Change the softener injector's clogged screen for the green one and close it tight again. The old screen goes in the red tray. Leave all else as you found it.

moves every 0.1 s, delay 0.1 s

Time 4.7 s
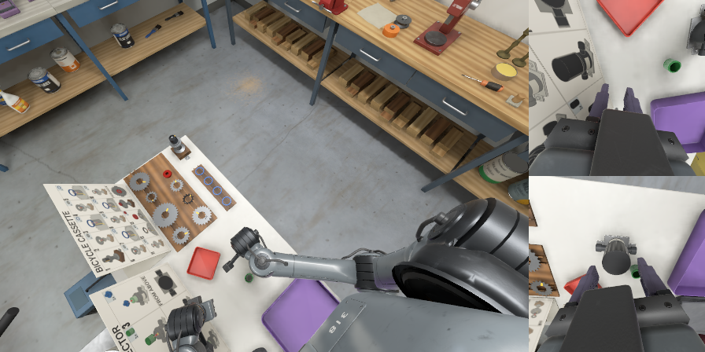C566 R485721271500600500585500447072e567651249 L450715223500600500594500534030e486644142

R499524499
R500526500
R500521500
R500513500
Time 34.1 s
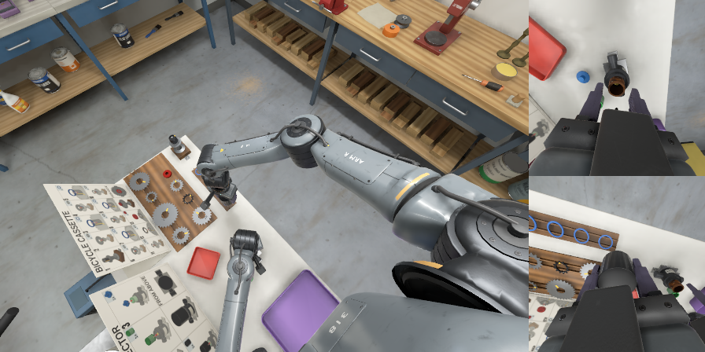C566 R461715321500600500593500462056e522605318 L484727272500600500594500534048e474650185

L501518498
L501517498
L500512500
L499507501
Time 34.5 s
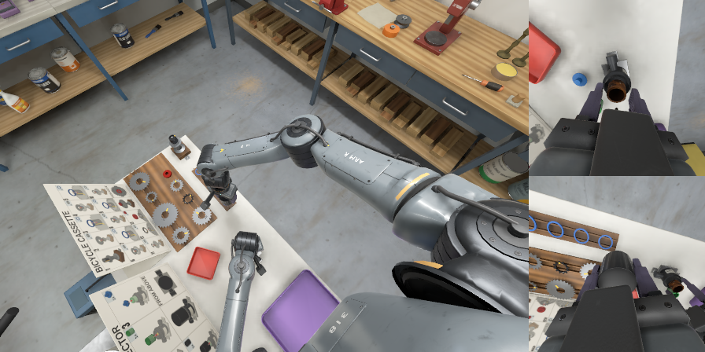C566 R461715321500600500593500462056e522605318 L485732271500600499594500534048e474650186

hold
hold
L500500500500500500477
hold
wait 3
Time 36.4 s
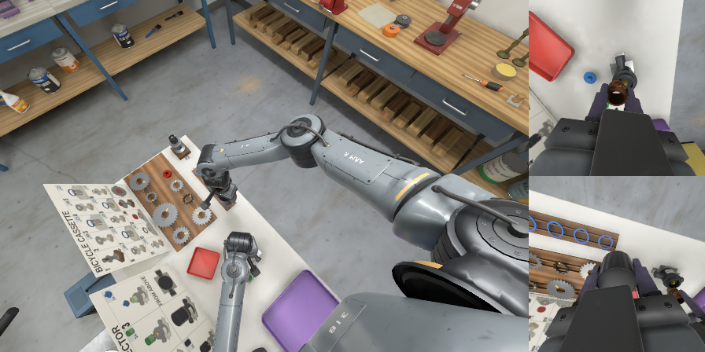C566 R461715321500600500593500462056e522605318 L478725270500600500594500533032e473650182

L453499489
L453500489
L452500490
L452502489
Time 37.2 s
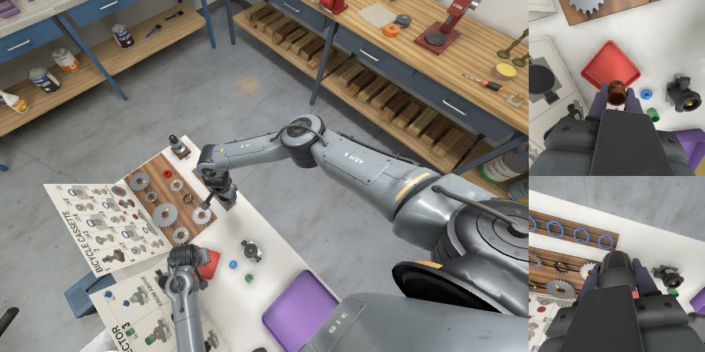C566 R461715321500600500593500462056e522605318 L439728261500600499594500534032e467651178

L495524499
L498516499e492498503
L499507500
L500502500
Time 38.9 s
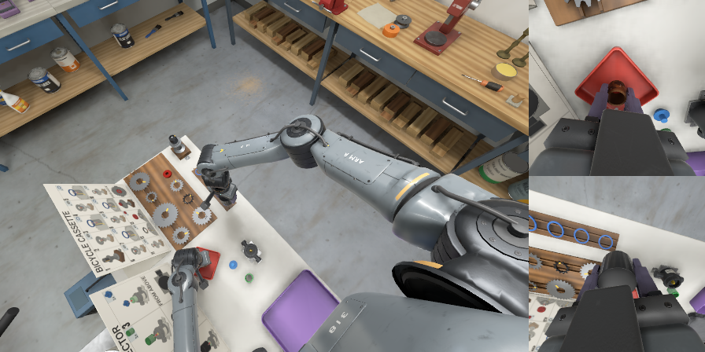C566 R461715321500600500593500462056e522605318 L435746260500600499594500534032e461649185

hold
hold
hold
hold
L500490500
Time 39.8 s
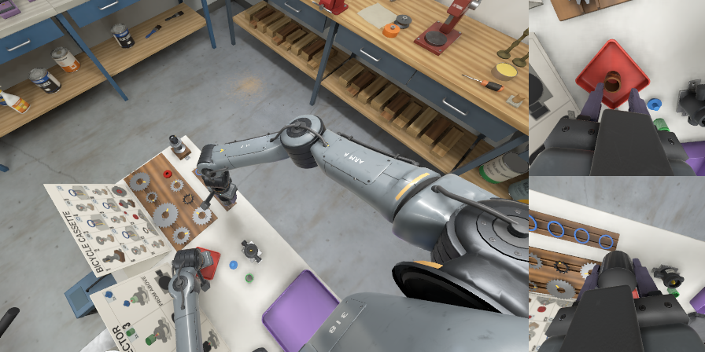C566 R460715321500600500593500462056e522605318 L438739259500600500594500534047e464650180

L544496487
L545499487
L546501486
L545501487
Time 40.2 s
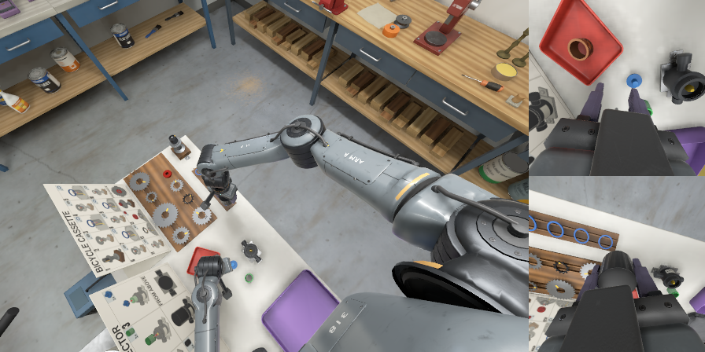C566 R461715321500600500593500462056e522605318 L460736253500600499594500534047e470651170

L544500487
L539502488
L533505490
L521507494
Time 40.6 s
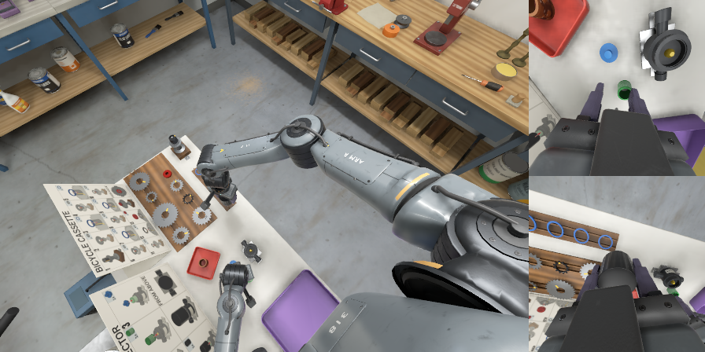C566 R461715321500600500593500462056e522605318 L478737247500600500594500534047e472651163

L511507497
L504504499
hold
hold
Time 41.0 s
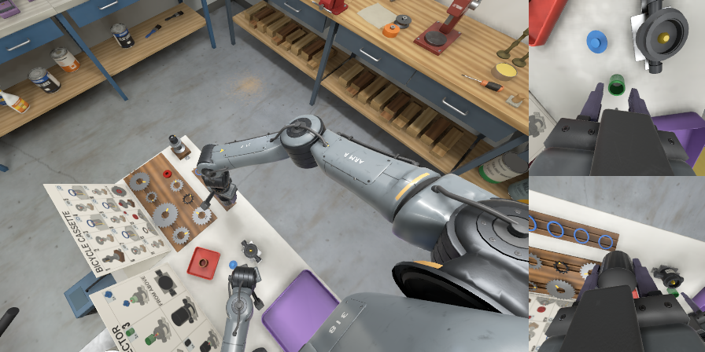C566 R461715321500600500593500462056e522605318 L483739246500600499594500534047e472651163

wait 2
L500509500
L500518500
L500517500
L500512500
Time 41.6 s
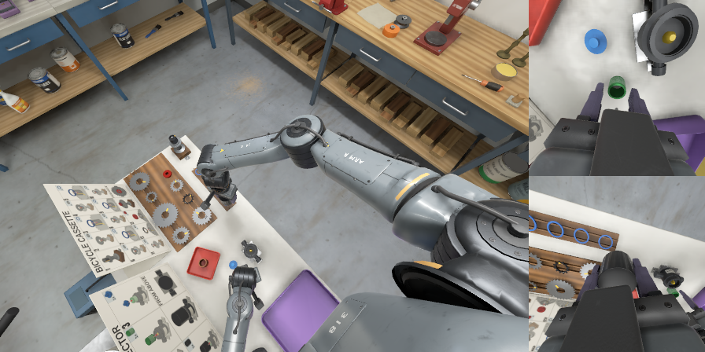C566 R461715321500600500593500462056e522605318 L483744246500600499594500534047e473651164

L500507500
hold
hold
L500500499500500500478
hold
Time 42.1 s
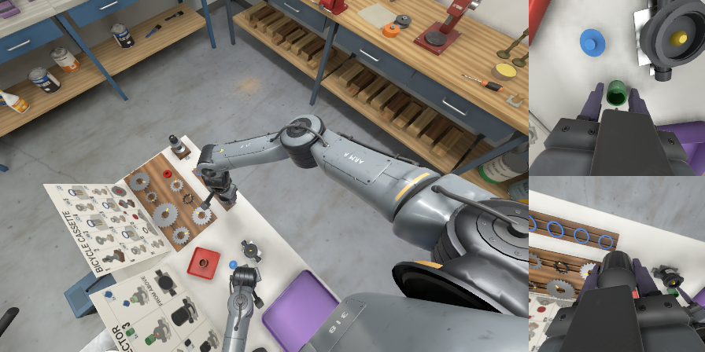C566 R461715321500600500593500462056e522605318 L483747246500600499594500534047e473651166

L500500500
hold
hold
hold
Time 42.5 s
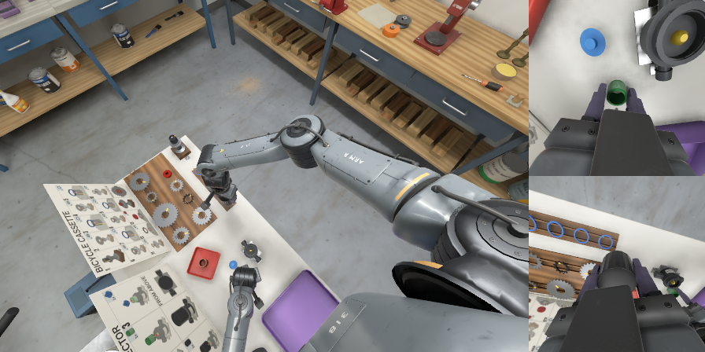C566 R461715321500600500593500462056e522605318 L483747246500600499594500534033e473651166

hold
L500500500500500500492
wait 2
L500488500
L500473501
L500461504
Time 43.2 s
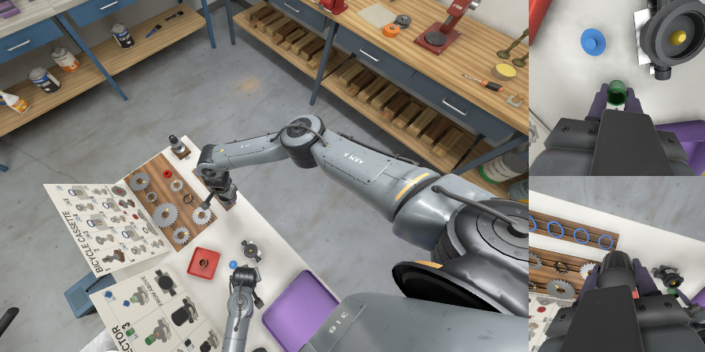C566 R461715321500600500593500462056e522605318 L483745246500600500594500534032e473651165

L500456511
L502465526500500500500
L503479542
L503491548
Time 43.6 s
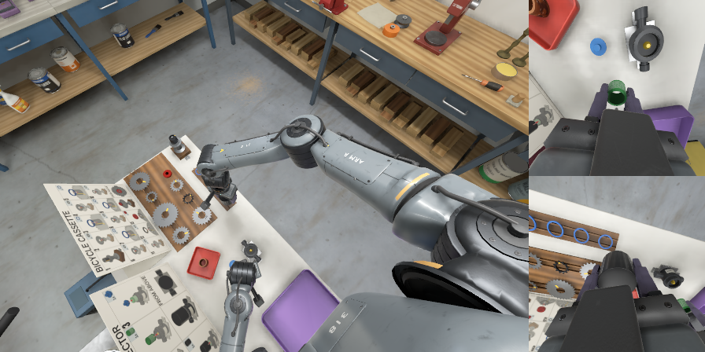C566 R460715321500600500593500462056e522605318 L483728251500600500594500534032e472651164

L503498543
L502503529
L501505517
L501503507
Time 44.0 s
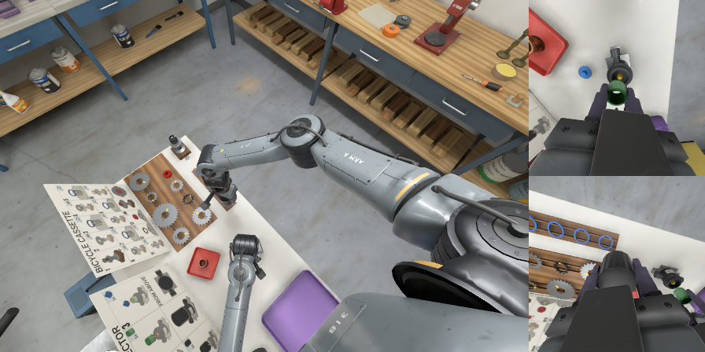C566 R461715321500600500593500462056e522605317 L485726269500600500594500534032e474651182

hold
hold
hold
hold
L499506500
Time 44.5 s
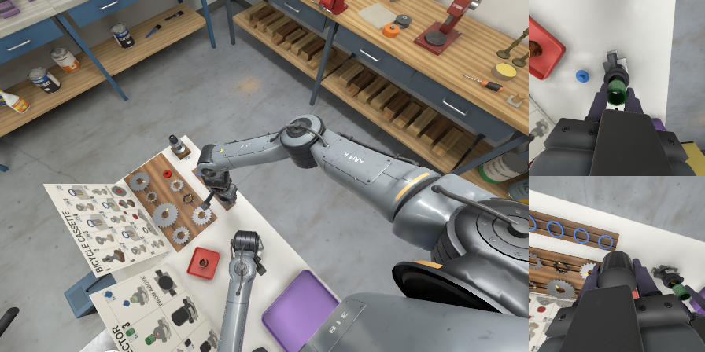C566 R461715321500600500593500462056e522605318 L485727271500600500594500534032e475650184

L499511500
L500509500
L500506500
L500506500
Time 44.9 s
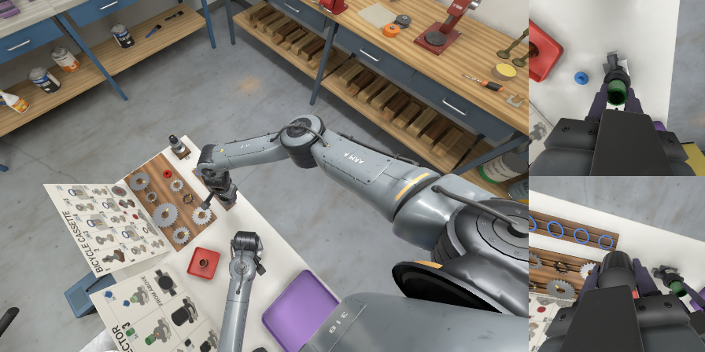C566 R461715321500600500593500462056e522605318 L485730271500600500594500534032e475650185

L500505500
L501505500
L500505500
L500505500
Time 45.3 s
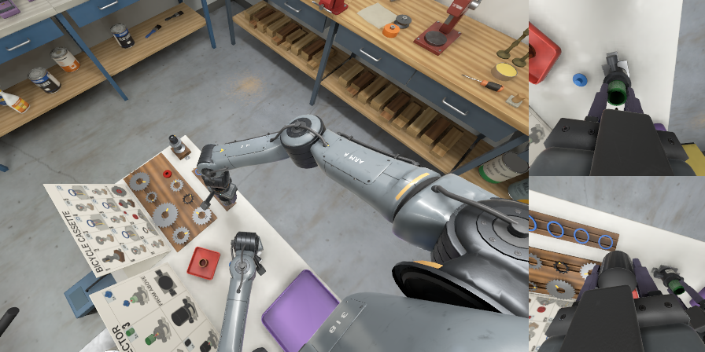C566 R461715321500600500593500462056e522605318 L485733271500600500594500534032e475650186

L500504500
L500503500
hold
L500501500
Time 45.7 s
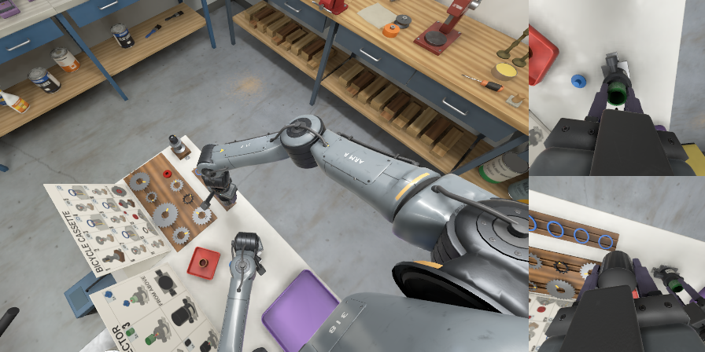C566 R461715321500600500593500462056e522605318 L485734271500600500594500534032e475650186

hold
L500501500500500500514
hold
hold
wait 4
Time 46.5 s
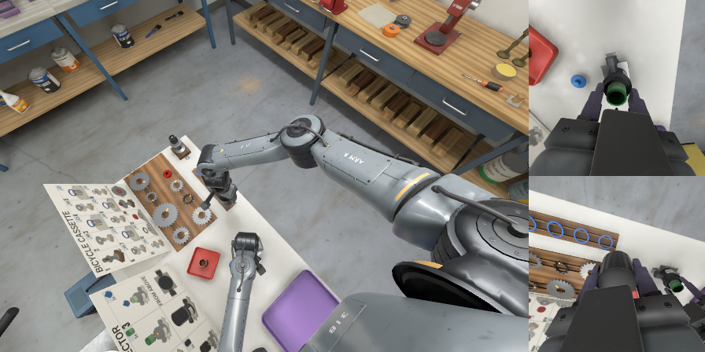C566 R461715321500600500593500462056e522605318 L485735271500600499594500534046e475650186

hold
L500488500
L497477498500500500484
L484479489
L469486478
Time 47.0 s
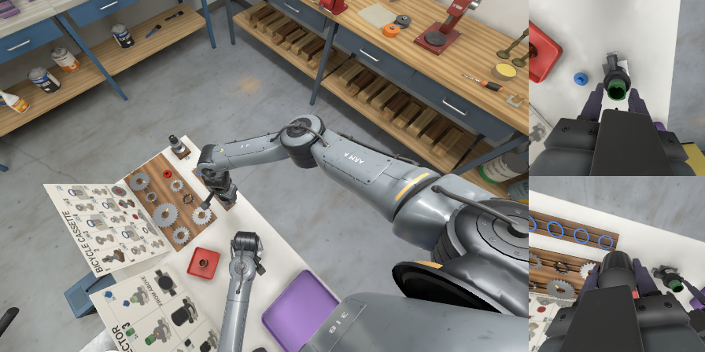C566 R461715321500600500593500462056e522605318 L485731271500600500594500534046e475650184

L461498473
L463510474
L475524483
L488533492
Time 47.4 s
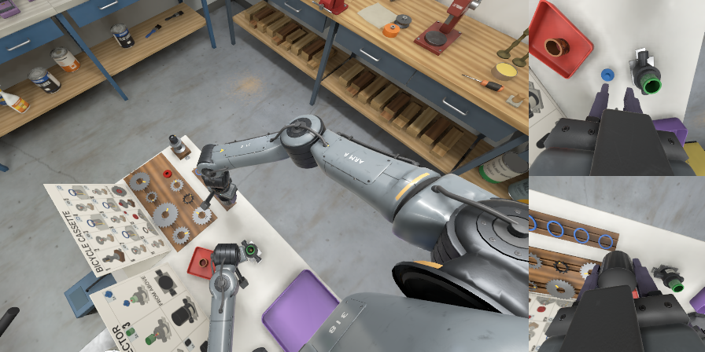C566 R460715321500600500593500462056e522605318 L469728261500600500594500534030e472651173

L496528498
L499518500
L499509500
hold
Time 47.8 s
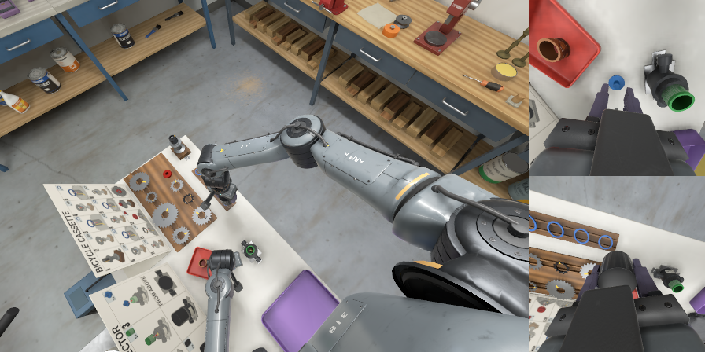C566 R461715321500600500593500462056e522605318 L466740259500600499594500534030e471651175

hold
hold
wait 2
L501508499
L501516499
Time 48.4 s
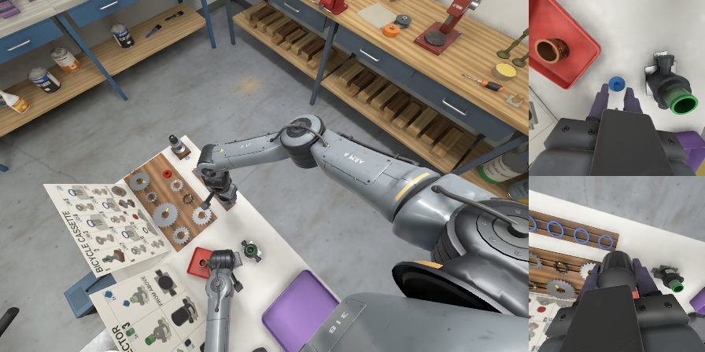C566 R461715321500600500593500462056e522605318 L466741259500600500594500534030e471651175

L500516500
L500511500
L500506500
hold
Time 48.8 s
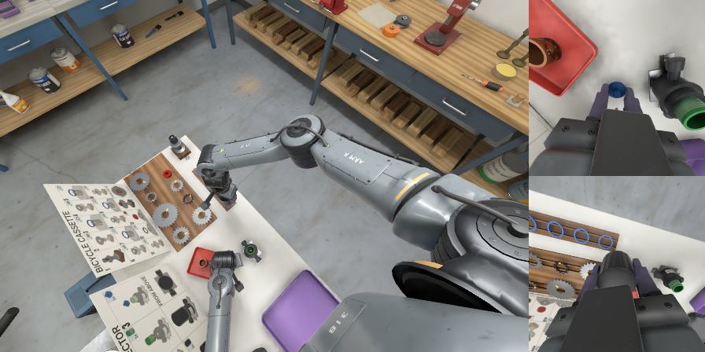C566 R461715321500600500593500462056e522605318 L466747258500600499594500534030e471651178

hold
L500499500500500500470
hold
hold
hold
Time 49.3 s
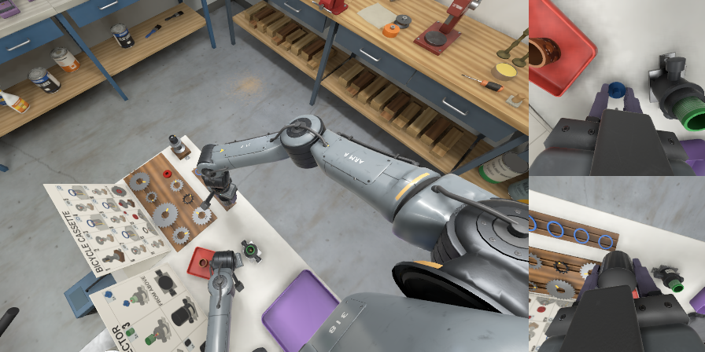C566 R461715321500600500593500462056e522605318 L466747258500600500594500534030e471651178

hold
hold
hold
hold
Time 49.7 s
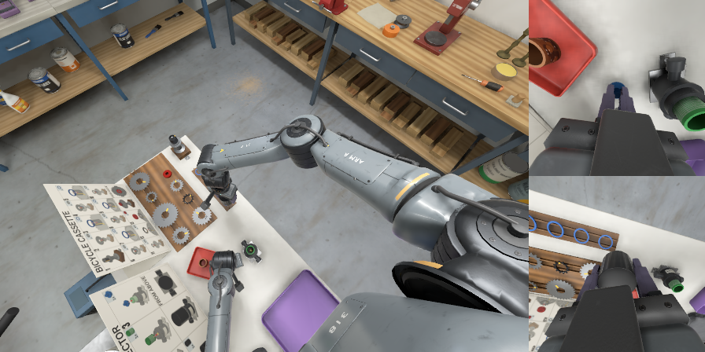C566 R461715321500600500593500462056e522605318 L466747258500600500594500534012e471651178

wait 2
L500491500
L500479500
L500468500
L501460501
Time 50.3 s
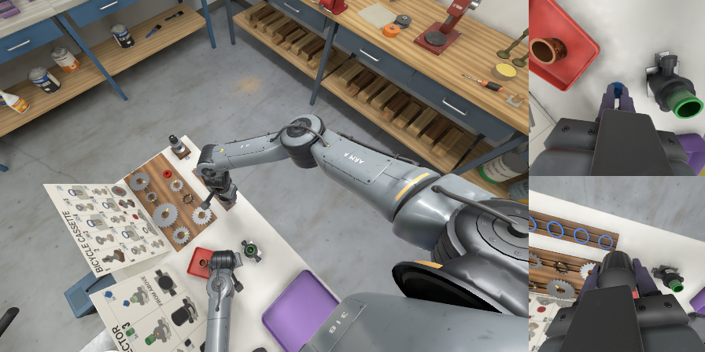C566 R461715321500600500593500462056e522605318 L466741258500600500594500534012e471651176

L506458504
L513461508
L524474517
L531488523
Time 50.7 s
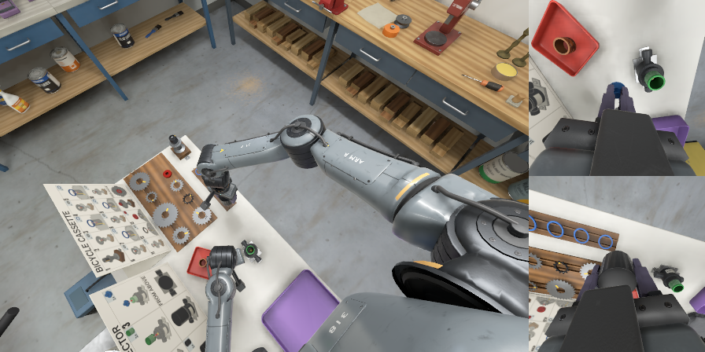C566 R461715321500600500593500462056e522605318 L469725260500600500594500534012e472651172

L532496523
L527500519
L518504512
L510505507
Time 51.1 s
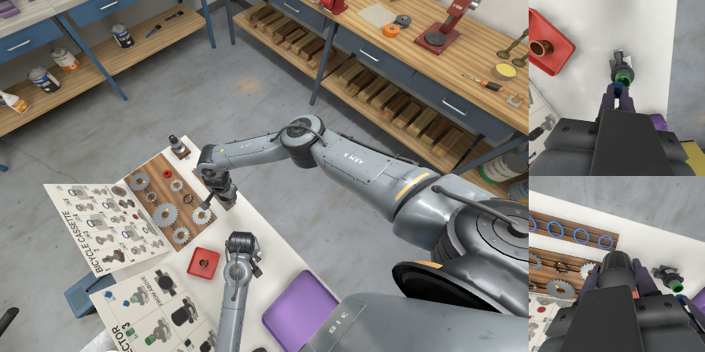C566 R461715321500600500593500462056e522605318 L482722269500600499594500534012e474651181

L504503503
hold
L500500500
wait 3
L500504500
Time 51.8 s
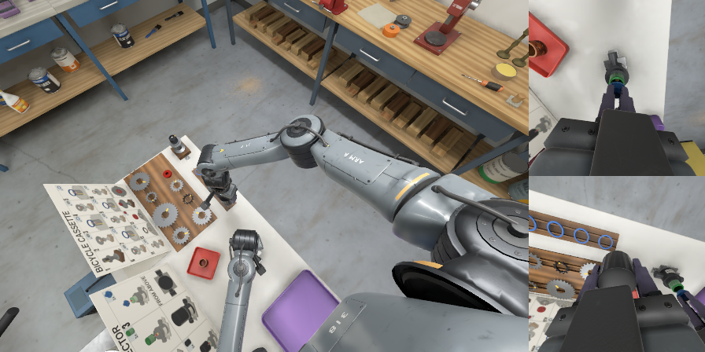C566 R461715321500600500593500462056e522605318 L485723271500600500594500534012e474650183

L500508500
L500507500
L500506500
L500506500
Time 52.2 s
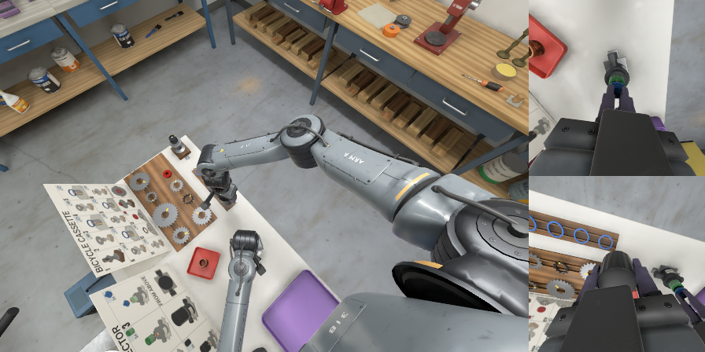C566 R461715321500600500593500462056e522605318 L485725271500600499594500534012e475650184

L500505500
L500504501
L500504500
L500503500
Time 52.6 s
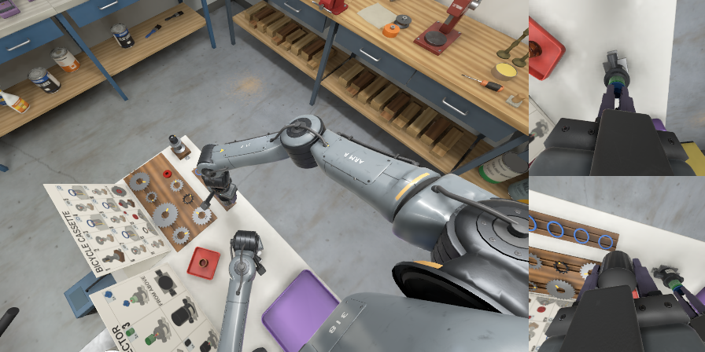C566 R461715321500600500593500462056e522605318 L485728271500600499594500534012e475650184

hold
hold
L500501500500500500518
hold
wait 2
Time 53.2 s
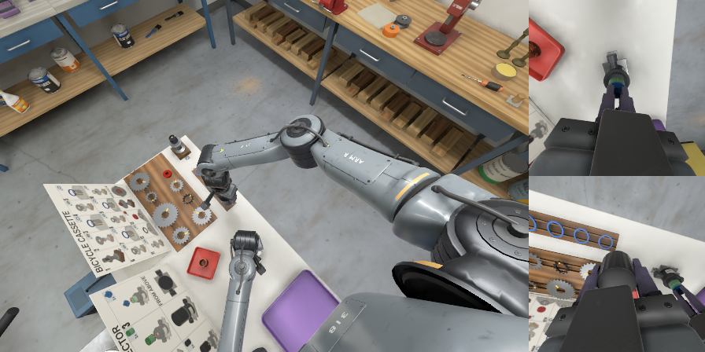C566 R461715321500600500593500462056e522605318 L485728271500600499594500534012e475650185

hold
hold
hold
hold
L499488498500500500530
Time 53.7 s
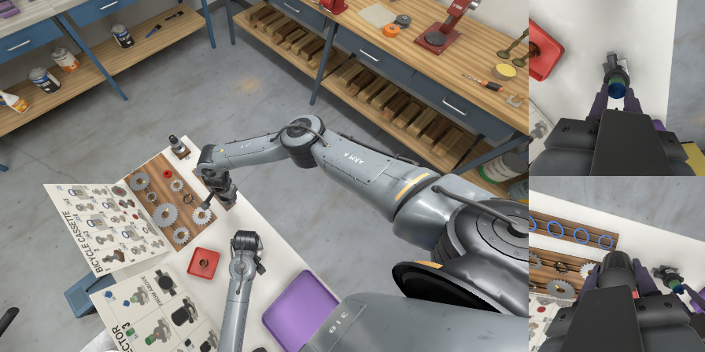C566 R461715321500600500593500462056e522605318 L485729271500600500594500534030e475650185

L496478494
L485480480
R501500498 L475486466
R505500488e507505502 L470491458
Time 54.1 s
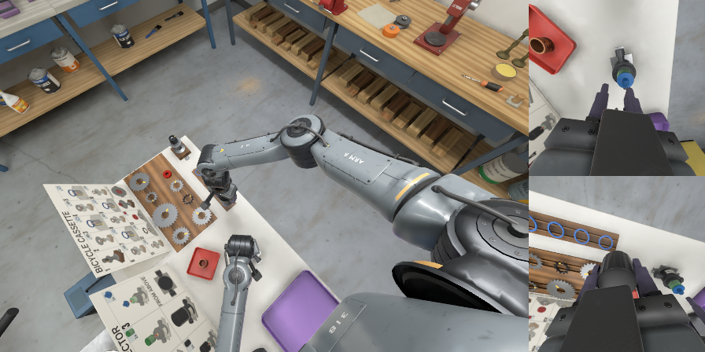C566 R461715321500600500593500462056e522605317 L480721265500600500594500534033e474651178

R511501477 L470494457
R518501466 L470495457
R521500457 L470495457
R523501453 L470495457
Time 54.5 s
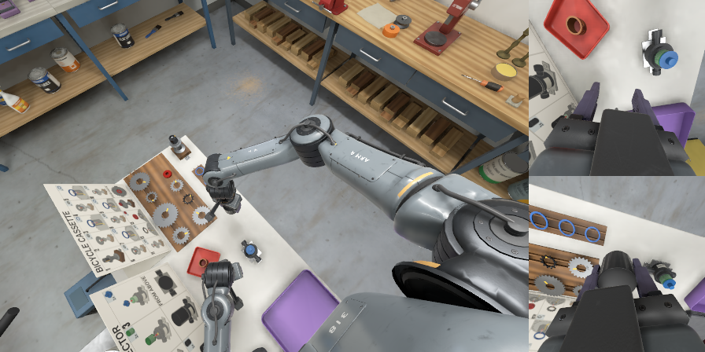C566 R465715312500600500593500462056e528607320 L468718249500600500594500534060e474650159

R524501452 L470495458
R524500453 L472495462
R523500454 L476496467
R523503454 L482497476
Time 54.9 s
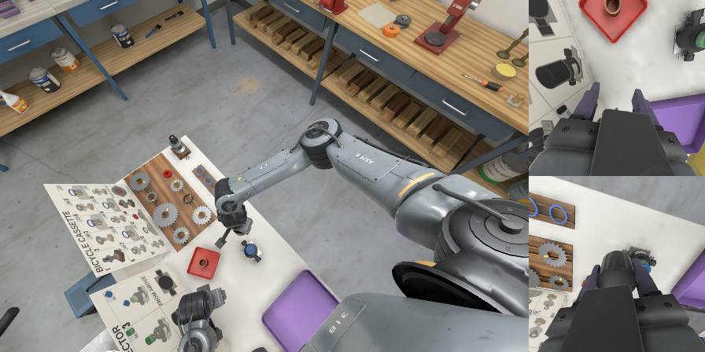C566 R475715290499600500593501462056e534611320 L455716231501600500594499534060e481646145

R521507458 L489498484
R514513472 L495499493
R507519486
R502518496
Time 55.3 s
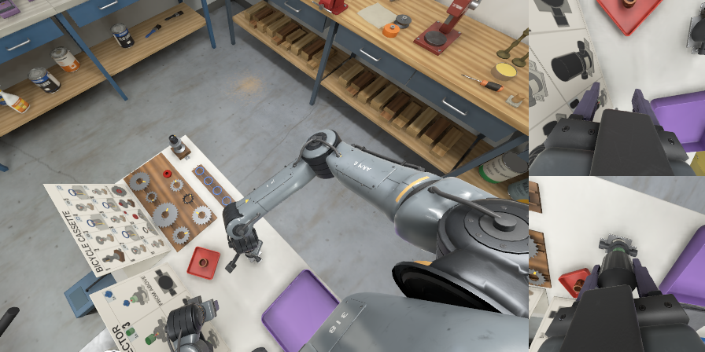C566 R484719273500600500593500462056e536617316 L450715223501600500594500533060e487644142

R500515499
R500513500
R500513500
R500513500
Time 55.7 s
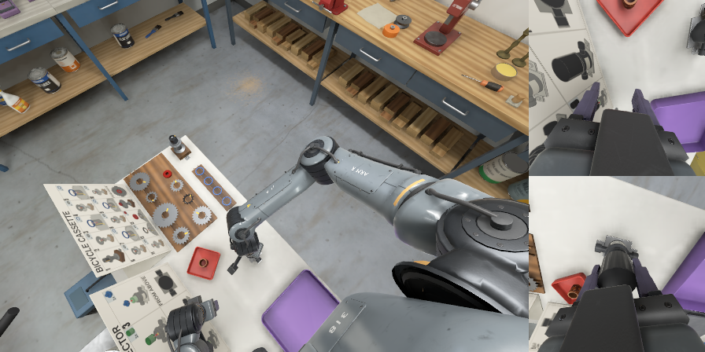C566 R485727272500600500593500462056e535620314 L450715223500600500594500534060e486644142

R500512500
R500511500
R500510500
R500506500
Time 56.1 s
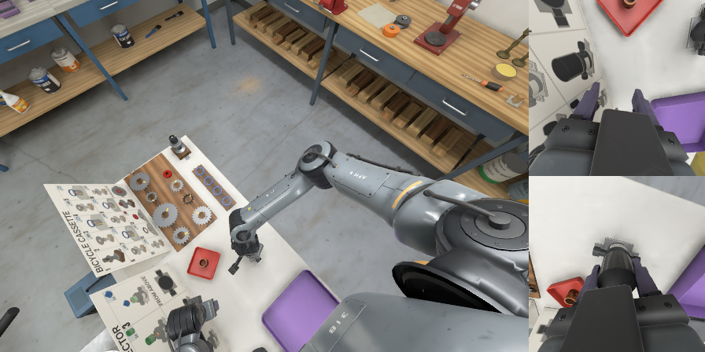C566 R485732272500600500593500462056e535622311 L450715223500600500594500534060e486644142

hold
hold
R500503501500522500500
R500503500500544500500
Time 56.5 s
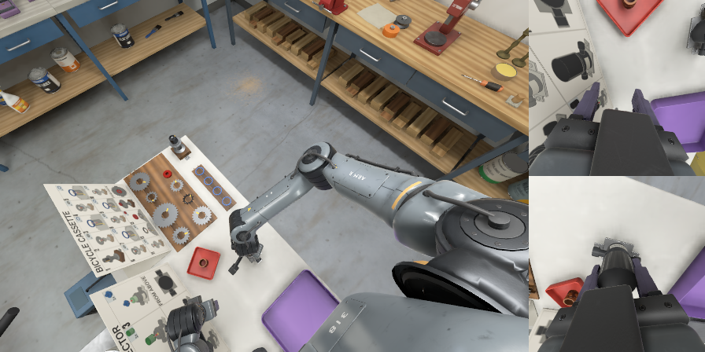C566 R485733272500600500593500462056e535623311 L450715223500600500594500534060e486644142

R500503500500551500500e520519490
R500503500500552500500
R500503501500552500500
R500503501500552500500
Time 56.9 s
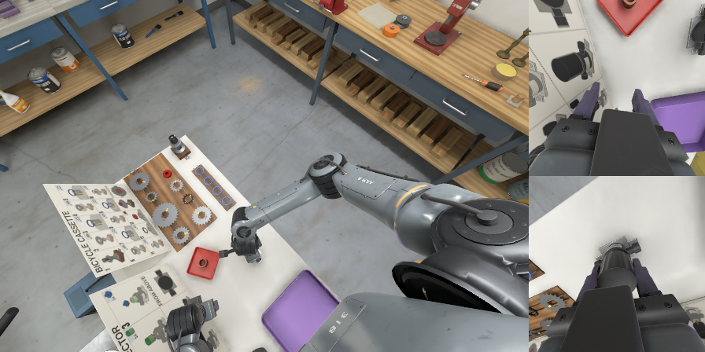C566 R485732272500600500536500407056e542629307 L450714223500600500594500534060e486644142

R500503501500552500500
R500503501500552500500
R500503501500552500500
R500503501500553500500e517516479
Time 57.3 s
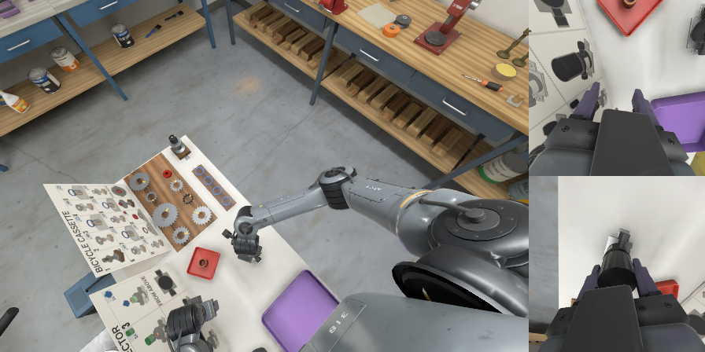C566 R485732271500600500459500409056e549635301 L450714223500600500594500534060e486644142

R500503501500552500500
R500503501500552500500
R500503501500552500500
R500503501500552500500
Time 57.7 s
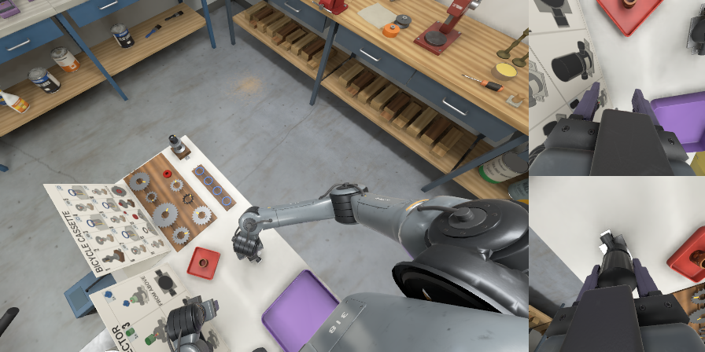C566 R485733271500600500406500466056e556642292 L450715223500600500594500534060e486644142

R500503501500552500500
R500503501500552500500e515511470
R500503501500552500500
R500503501500553500500
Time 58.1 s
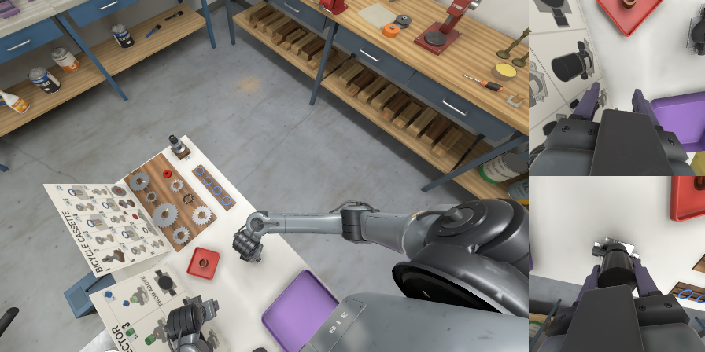C566 R484733271500600500409500543056e562647280 L450715223500600500594500534060e486644142

R500503501500553500500
R500503501500552500500
R500503501500552500500
R500503501500552500500
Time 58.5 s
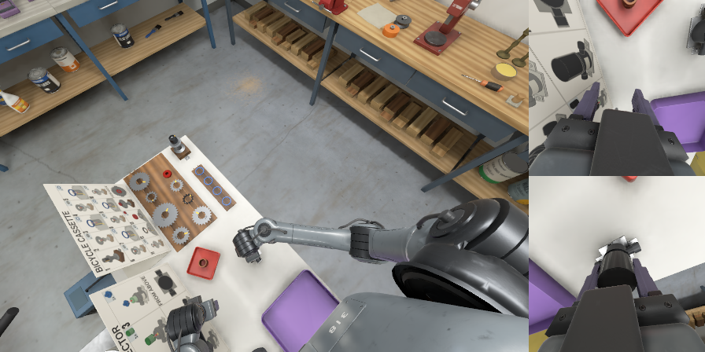C566 R484733272500600500467500594056e567650268 L450715223500600499594500534060e486644142

R500503501500552500500
R500503500500552500500
R500503500500552500500
R500503500500552500500
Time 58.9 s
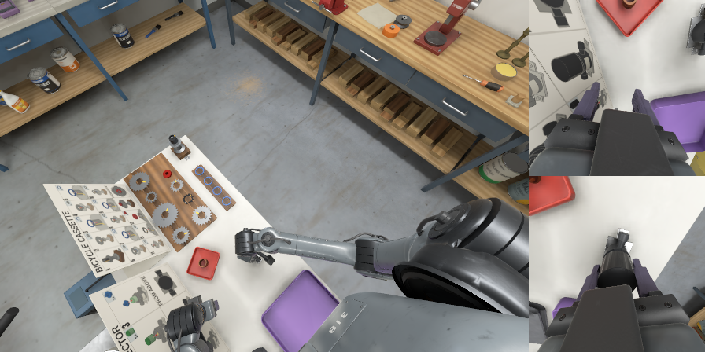C566 R484733272500600500544500590056e569651259 L450715223500600500594500534060e486644142

R500503500500552500500
R500503500500552500500
R500503500500552500500
R500503500500552500500
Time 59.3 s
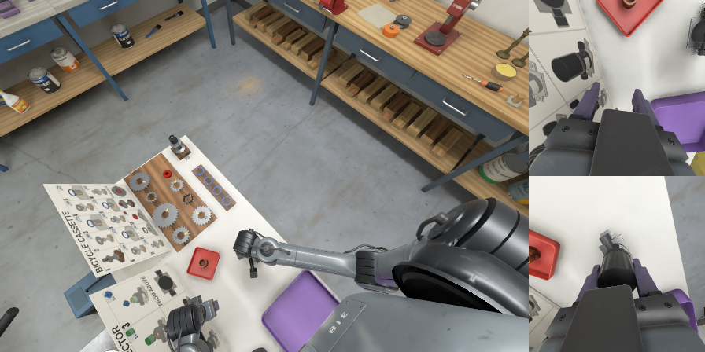C566 R485733272500600500595500531056e568651251 L450715223500600500594500534060e486644142

R500503500500552500500
R500503500500548500500
R500503500500530500500
hold
